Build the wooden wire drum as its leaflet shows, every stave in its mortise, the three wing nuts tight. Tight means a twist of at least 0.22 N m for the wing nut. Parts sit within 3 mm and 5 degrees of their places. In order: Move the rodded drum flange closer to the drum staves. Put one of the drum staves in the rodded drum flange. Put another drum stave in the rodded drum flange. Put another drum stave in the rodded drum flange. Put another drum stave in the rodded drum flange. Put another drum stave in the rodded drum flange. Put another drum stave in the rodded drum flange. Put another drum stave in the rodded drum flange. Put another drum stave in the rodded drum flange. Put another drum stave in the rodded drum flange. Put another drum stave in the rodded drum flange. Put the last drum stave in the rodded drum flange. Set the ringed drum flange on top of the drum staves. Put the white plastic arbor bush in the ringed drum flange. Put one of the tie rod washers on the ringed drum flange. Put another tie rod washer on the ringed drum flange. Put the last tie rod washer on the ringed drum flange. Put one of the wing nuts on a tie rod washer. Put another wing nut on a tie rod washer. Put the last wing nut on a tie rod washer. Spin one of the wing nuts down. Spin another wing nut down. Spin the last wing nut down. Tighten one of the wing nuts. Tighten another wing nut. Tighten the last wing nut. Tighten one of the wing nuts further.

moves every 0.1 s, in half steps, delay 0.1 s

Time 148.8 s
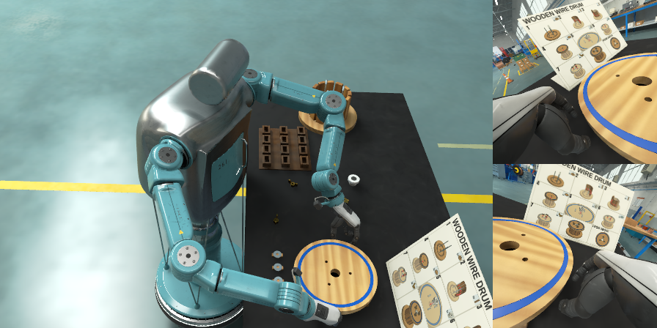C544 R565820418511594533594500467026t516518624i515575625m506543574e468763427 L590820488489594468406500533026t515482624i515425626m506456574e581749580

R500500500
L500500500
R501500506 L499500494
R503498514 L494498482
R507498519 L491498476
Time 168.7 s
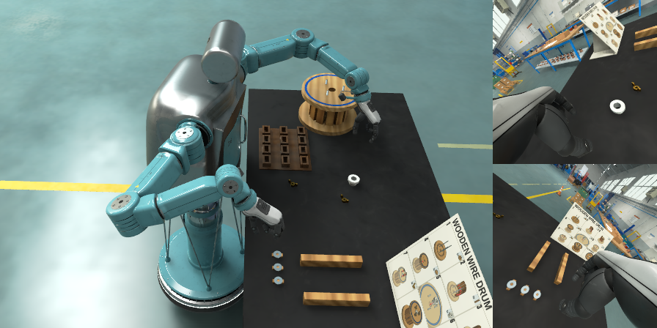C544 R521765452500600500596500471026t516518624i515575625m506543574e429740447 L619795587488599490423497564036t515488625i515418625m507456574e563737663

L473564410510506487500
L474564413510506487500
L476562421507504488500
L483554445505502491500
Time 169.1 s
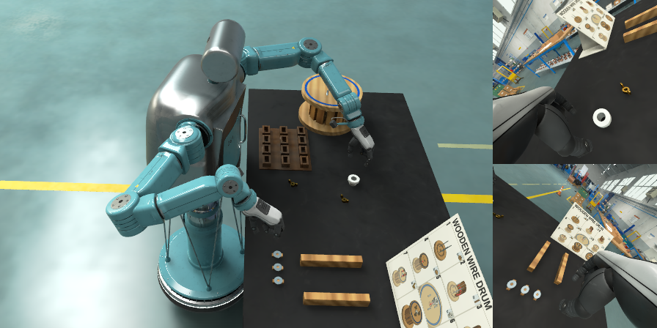C544 R521765452501600500596500471026t516518624i515575625m506543574e429739447 L613809569497600498425499567036t515488625i515418625m507456574e568742649

L488542469
L496524488501500498500
hold
hold
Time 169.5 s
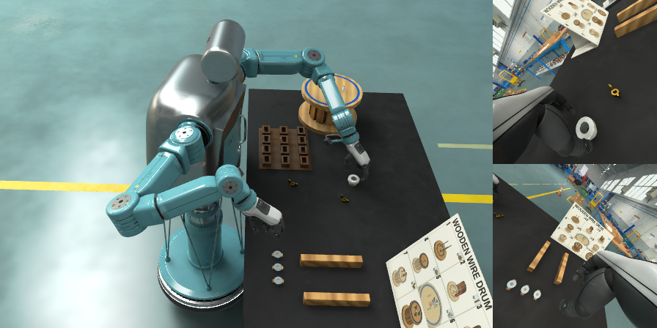C544 R521765452501600500596500471026t515518624i515575625m506543574e429739447 L611816563499600500426499567036t515488625i515418625m507456574e569745645

hold
hold
L500514500
L500526500
L500526500
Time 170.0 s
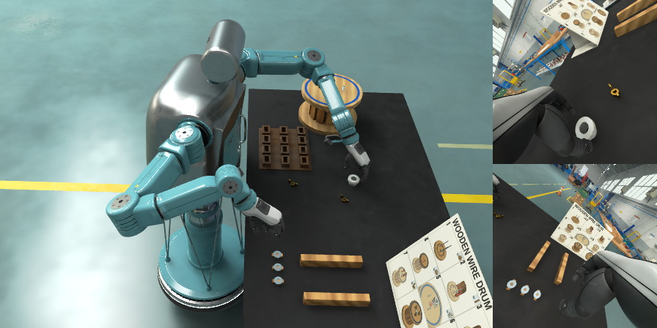C544 R521765452501600500596500471026t516518624i515575625m506543574e429739447 L612817563500600500426500567036t515488625i515418625m507456574e569746644

L503514499
L500506500
hold
hold
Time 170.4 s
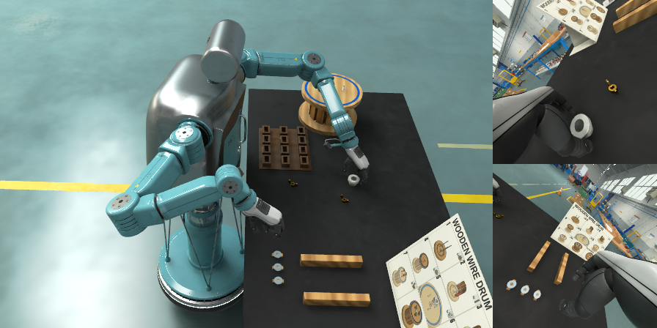C544 R521765452501600501596500471026t515518624i515575625m506543574e429739447 L612821563499600500426500567036t515488625i515418625m507456574e569748644

hold
Lt500493500i500505500
hold
Lt500494500i500505500
Lt500496500i500505500
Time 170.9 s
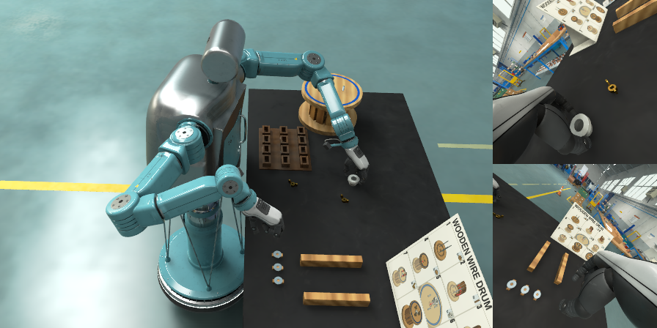C544 R521765452501600501596500471026t516518624i515575625m506543574e429739447 L612821563499600500426500567027t515482625i515423625m507456574e569748644

Lt500496500
Lt500496500i500504500
Lt500497499i500502500
Lt500493498i500507499m500500497
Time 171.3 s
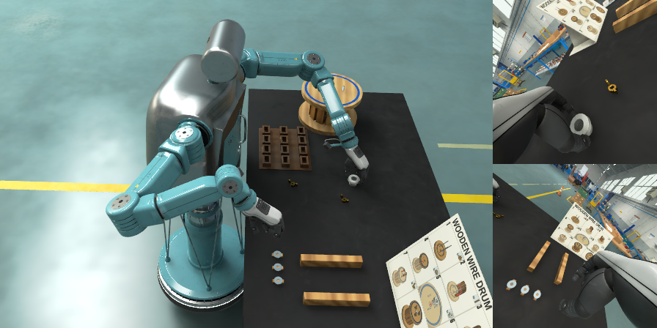C544 R521765452501600501596500471026t515518624i515575625m506543574e429739447 L612820563499600500426500567024t515480625i515425625m507456574e569748644

Lt500488498i501512498
Lt501488498i502513498m500500497
L500488500t501487498i502514498m500500497e503486499
L500470500m500500497
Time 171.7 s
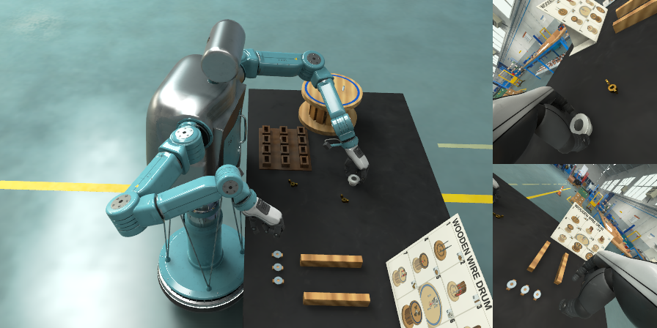C544 R521765452501600500596500471026t516518624i515575625m506543574e429740447 L612820563499600500426500567022t515479624i516427625m507456570e569747644

L500444500m500500497
L500424500i501513497m500500497
L500408500
L500402500t501486497m500500497e497446508
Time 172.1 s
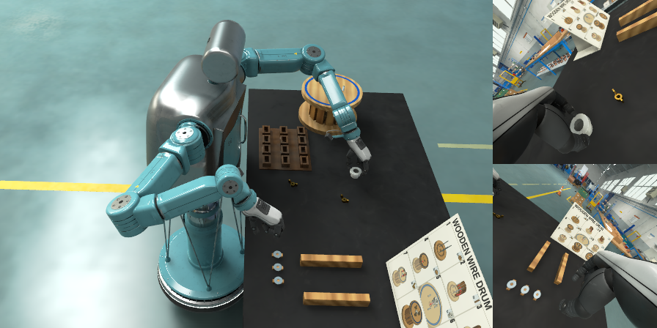C544 R521765452501600500596500471026t516518624i515575625m506543574e429740447 L612808563500600500426500567022t515479624i515427625m507456567e569742646

L500398500e496444507
L500398500e494448506
L500400500m500499498e493454503
L501402498e493456500
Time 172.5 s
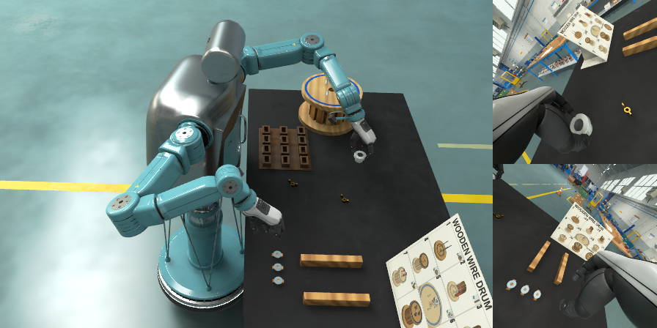C544 R521765452501600501596500471026t516518624i515575625m506543574e429740447 L612784563500600500426500567022t515479624i515427625m507456564e568729648

L501418498e493464500
L499438497e495470497
L500462500e497482498
L500484500
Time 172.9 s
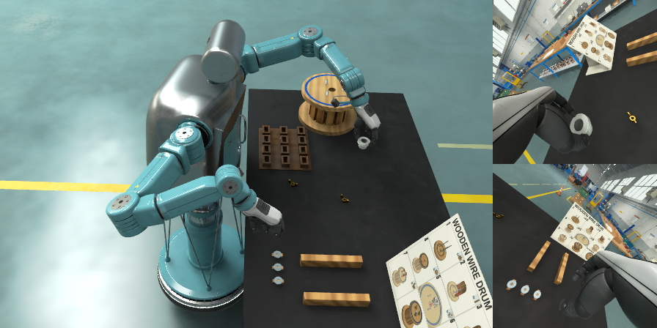C544 R521765452500600501596500471026t515518624i515575625m506543574e429740447 L612771563500600500426500567023t515479624i515427625m507455563e567722647

hold
L500500500
hold
B500501501
B500506508
B500514520
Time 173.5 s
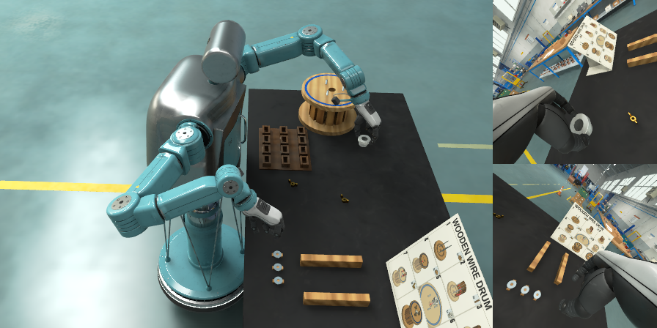C544 R521765453501600501596500472026t515518624i515575625m506543574e429740447 L612770564500600500426500567023t515479624i515427625m507455563e567722647

B500525535
B500534548
B499542558
B499547565
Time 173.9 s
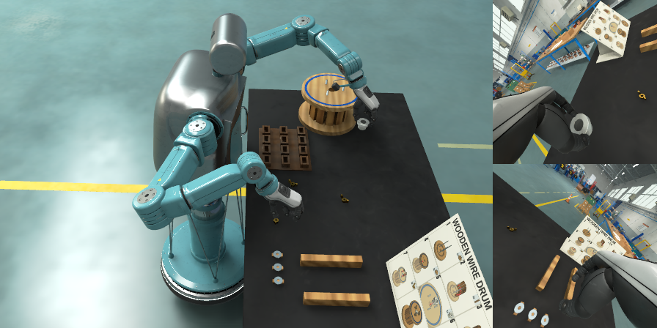C544 R542765476500600501599500486026t515518624i515575625m506543574e452740458 L616770599499600500417499555023t515479624i515427625m507455563e559722676

B499550570
B498550572
B498549570
B499546565
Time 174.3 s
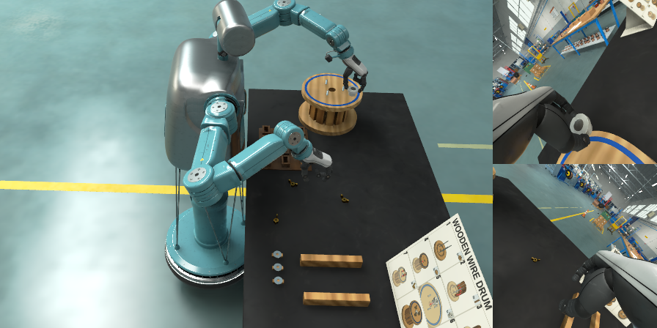C544 R567765518500600501600500507026t516518624i515575625m506543574e483740480 L612770654499600500407500536023t515479624i515427625m507455563e540722716

B499540556
B499532546
B500523533
B500513519
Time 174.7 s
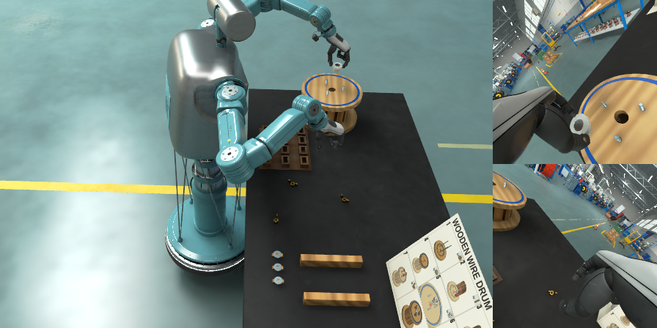C544 R577765546500600500598500521026t516518624i515575625m506543574e498740495 L604770687500600499403500523023t515479624i515427625m507455563e526722737

hold
hold
hold
hold
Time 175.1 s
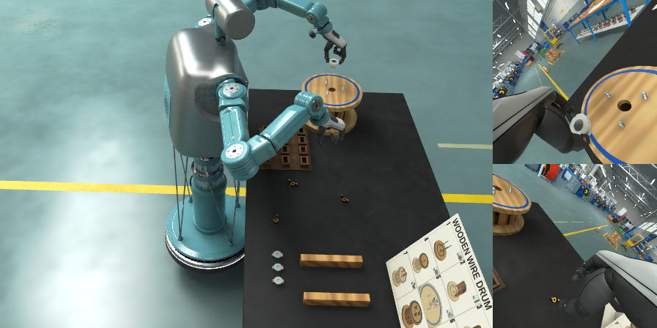C544 R578765549500600501597500523026t515518624i515575625m506543574e501740499 L602770690500600500402500522023t515479624i515427625m507455563e521722742

hold
hold
hold
hold
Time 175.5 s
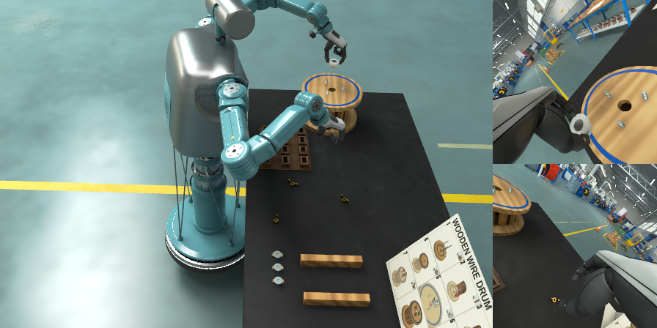C544 R578765550500600501597500523026t515518624i515575625m506543574e501740499 L602770691500600500402500521023t515479624i515427625m507455563e521722742

hold
L498498477500508500500
L496498453500516500500
L493502428500524500500
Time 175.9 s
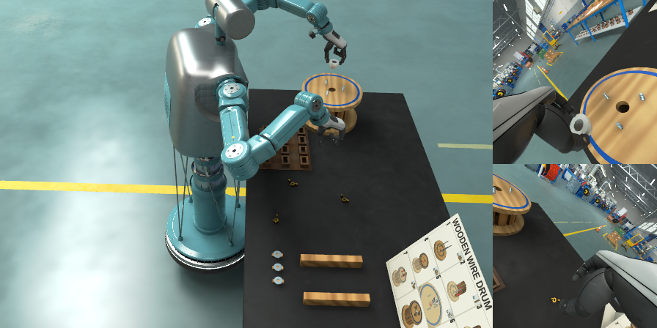C544 R578765550500600501597500523026t516518624i515575625m506543574e501740500 L602770687500600500404500527023t515479624i515427625m507455563e523722740

L493510413500528500500
L492526410500528500500
L492544425500524500500e526516469
L495550455500516500500
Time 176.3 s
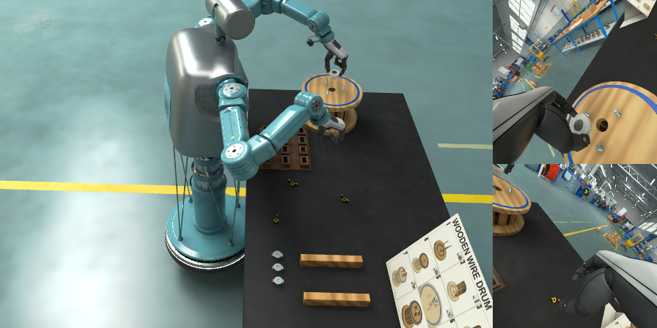C544 R578765550500600501597500523026t516518624i515575625m506543574e501740500 L600774671499600500410499543023t515479624i515427625m507455563e528724735

L497546482t500487497
L500528496
L500510500498500499500
hold
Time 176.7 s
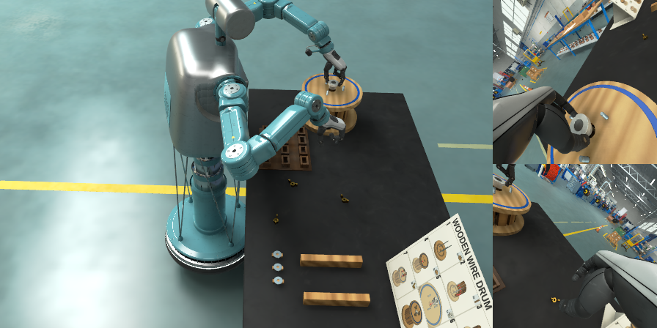C544 R578765550500600501597500523026t516518624i515575625m506543574e501740500 L600781667500600500412499547023t515479624i515427625m507455563e530728732

hold
hold
L500504500
L500506500
L500508500
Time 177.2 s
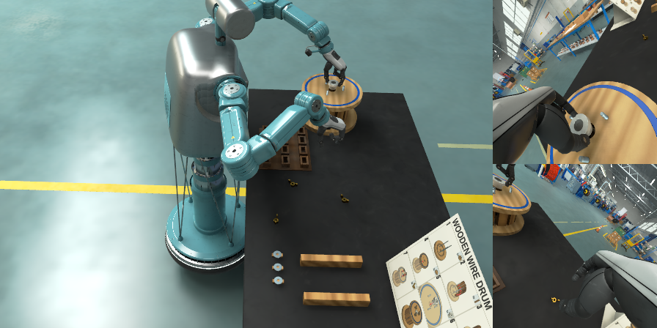C544 R578765550500600501597500523026t516518624i515575625m506543574e501740500 L600782667500600500412500547023t515479624i515427625m507455563e530728733

L500508500
L500510500
L500512500
L500514500
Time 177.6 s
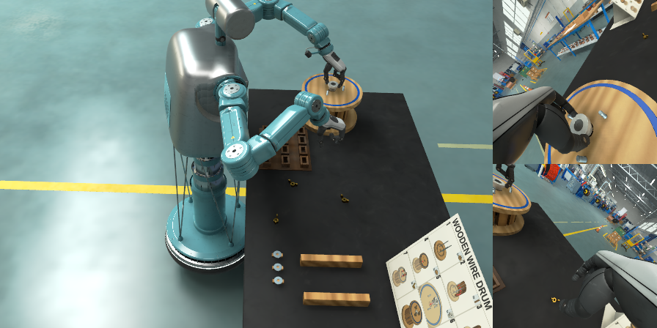C544 R578765550500600501597500523026t515518624i515575625m506543574e501740500 L600783667500600500412500547023t515479624i515427625m507455563e530729733

L500514500
L500512500
L500510500
hold
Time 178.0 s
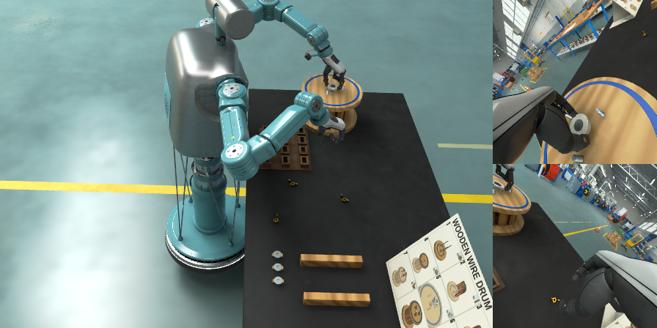C544 R578765550500600501597500523026t516518624i515575625m506543574e501740500 L600786667500600500412500547023t515479624i515427625m507455563e530731733

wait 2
Lt501494499i501507499
Lt499500500i500501500
Lt500501500i500499500
Lt500501500i500498500
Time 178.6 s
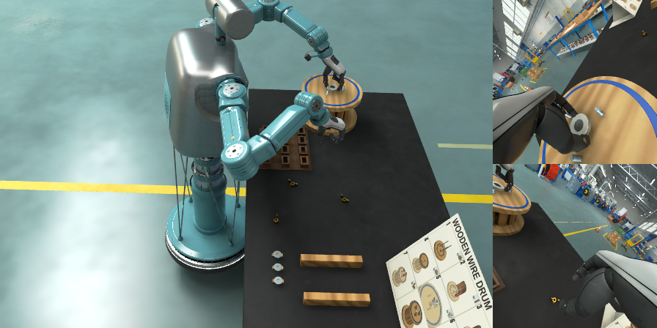C544 R578765550500600501597500523026t516518624i515575625m506543574e501740500 L600787667500600500412500547024t515480624i515426625m507455563e530731733

Lt500501500i500498500
Lt500502500i500497500
Lt500505500i500495500m500501504
Li500496500m500502507
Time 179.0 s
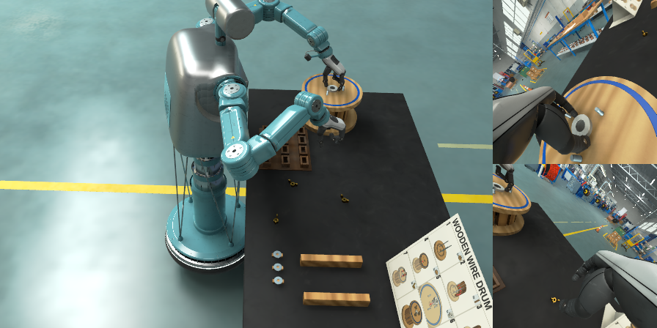C544 R578765550500600501597500523026t515518624i515575625m506543574e501740500 L600787667500600500412500547027t515482624i515424625m507455563e530731733

Lm500502507
Lm500500506
L500492500m500499504
L500478500
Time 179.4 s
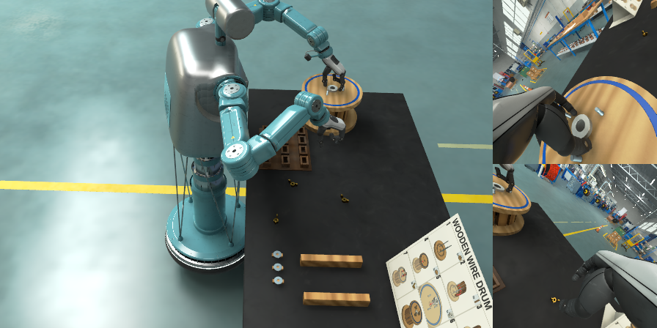C544 R578765550500600501597500523026t515518624i515575625m506543574e501740500 L600787667500600500412500547032t515486624i515420625m507457572e530731733

L500462500m499500502
L500450500e498472496
L500450500m500500501e495468497
L500458500
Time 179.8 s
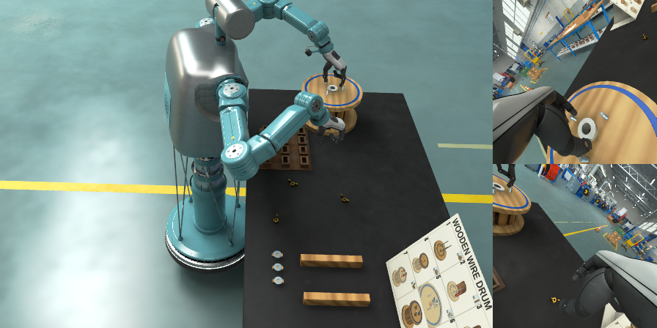C544 R578765550500600501597500523026t515518624i515575625m506543574e501740500 L600780667500600500412500547033t515486624i515420625m506457574e530727733

L500474500
hold
L500498500
hold
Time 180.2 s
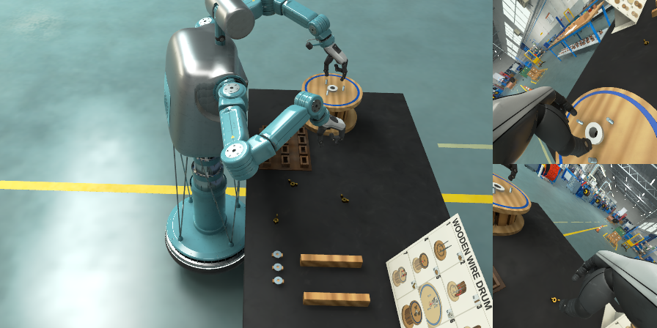C544 R578765550500600501597500523026t516518624i515575625m506543574e501740499 L600774667500600500412500547033t515486624i515420625m506457574e529724732

hold
B499498497
B498492489
B496483478
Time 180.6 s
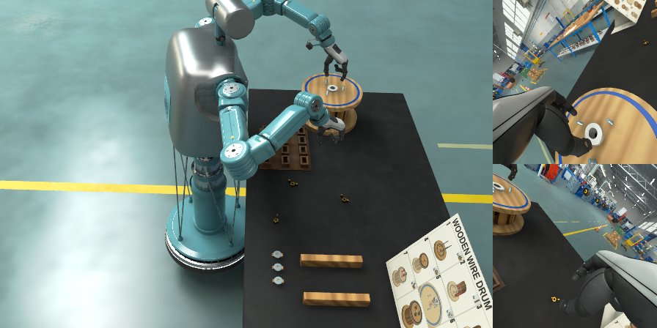C544 R577765548500600500598500521026t516518624i515575625m506543574e499740498 L600774664500600499412500548033t515486624i515420625m506457574e531724730

B494473467
B491465456
B488458447
B486452439
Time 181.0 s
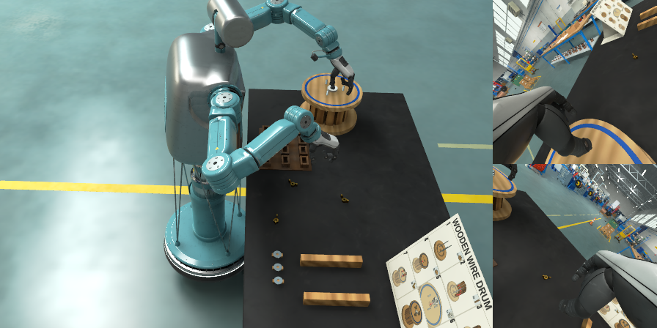C544 R565765519500600500600500509026t516518624i515575625m506543574e482740479 L603774631500600500419500559033t515486624i515420625m506457574e542724706

B485448433
B484444427
B483442424
L498498499 B482441423
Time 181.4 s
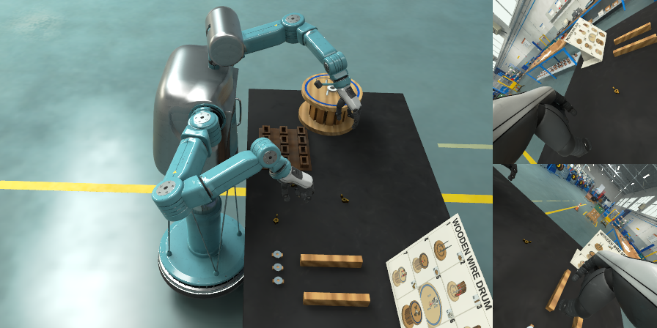C544 R536765474500600501599500487026t515518624i515575625m506543574e446740454 L598774576500600500434500575033t515486624i515420625m506457574e555724662

B482441424
B482442426
B484446429
B485450435
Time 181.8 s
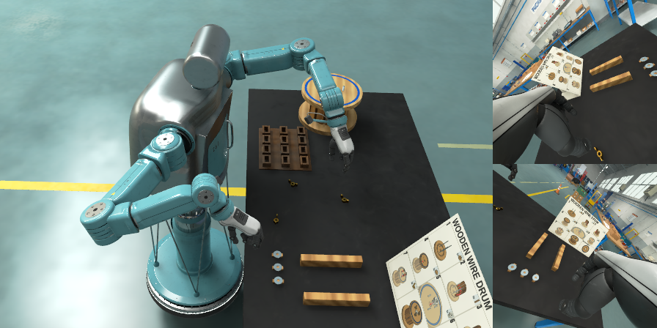C544 R496765435501600501594500465026t515518624i515575625m506543574e404740437 L579773520500600500453500588033t515486624i515420625m506457574e557724614

B487456442
B490462451
B492470461
B494478472
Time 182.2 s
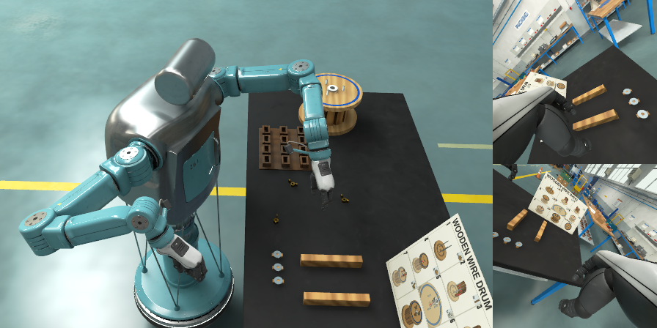C544 R464765415501600501587499451026t515518624i515575625m506543574e374740431 L559773486500600500467500594033t515486624i515420625m506457574e552724583

B497486482
hold
hold
hold
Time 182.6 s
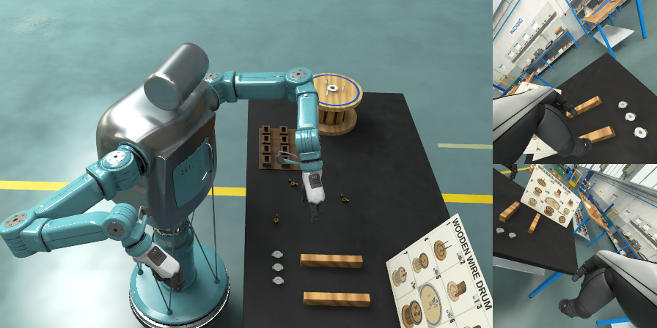C544 R458765412501600500585500448026t515518624i515575625m506543574e368740430 L555774480500600500470500595033t515486624i515420625m506457574e551724576

hold
hold
hold
hold
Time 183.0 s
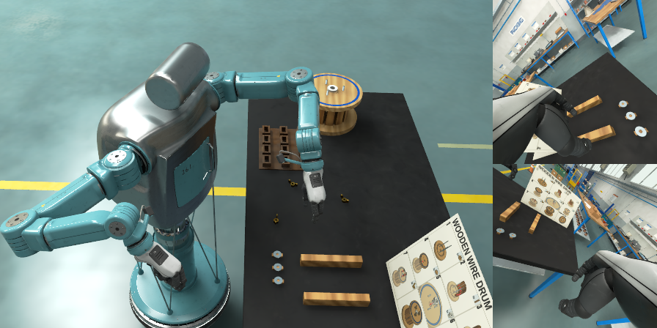C544 R458765412501600500585500448026t515518624i515575625m506543574e368740430 L555773480500600500470500595033t515486624i515420625m506457574e551724576

hold
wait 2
Lt501504501i500496501
Lt500512501i499487501
Lt500520500i500480499
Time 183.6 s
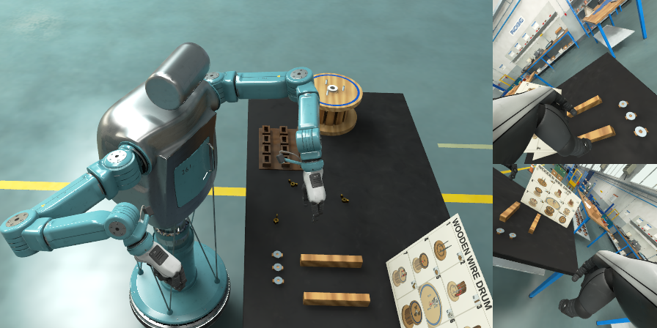C544 R458765412501600500585500448026t516518624i515575625m506543574e368740430 L555773480500600500470500595034t515487624i515418626m506457574e551724576

Lt500521498i500481497
hold
hold
hold
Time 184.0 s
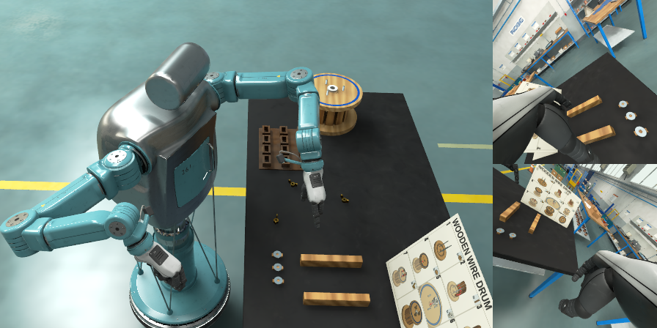C544 R458765412501600500585500448026t515518624i515575625m506543574e368740430 L555773480500600500470500595070t515511623i515395624m506457574e551724576

hold
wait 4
L490520494500496500500t500498501i500508502
L479544485500492500500t500492501i500514502
L465570476500488500500t500489501i500516496
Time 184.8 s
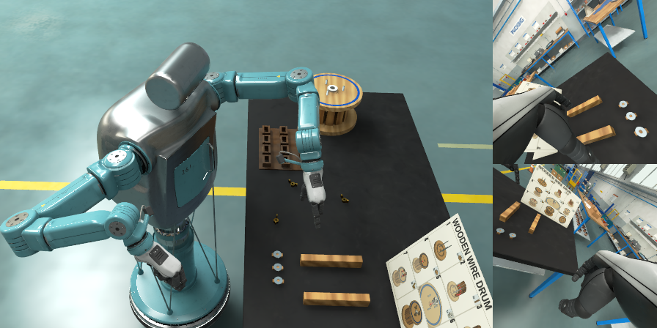C544 R458765412501600500585500448026t516518624i515575625m506543574e368739430 L555775480500600500469500595070t515512623i515397624m506457574e551724576

L460584470500484500500t500487501i500512493
L454592467500480500500i500510486
L453594466500480500500i501511487e485538444
L453596466500482500500t500499497i501510490e482546442
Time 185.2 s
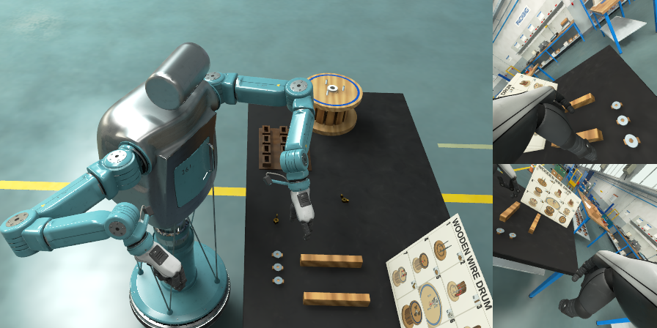C544 R458765412501600500585500448026t516518624i515575625m506543574e368739430 L546794473499600500457500590043t515496626i515419614m506457574e549733565

L454596467498482499500t501495493i501503496e477554441
L457596471499482497500t501490485i501502499e474560446
L462590474499484497500t500489484e471558452
L476574483500490500500t500490488i500502500e476550466
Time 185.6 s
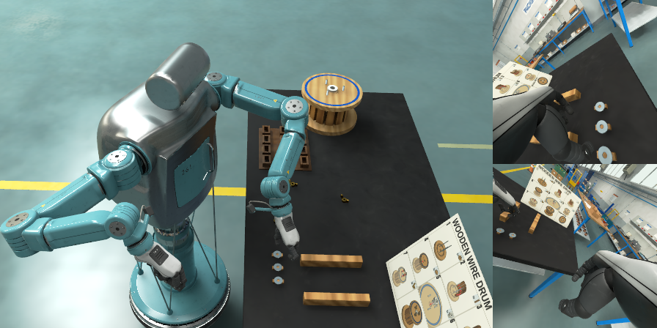C544 R458765412501600500585500448026t516518624i515575625m506543574e368740430 L536814467500600500446500584031t516487615i517426608m506457574e544745553

L489554491t499502502i500502500e486536484
L497530498t499500502i500504499m500500498e494518494
Lt501498498i500499500m499500500
Lt501495495i500500499m500500499
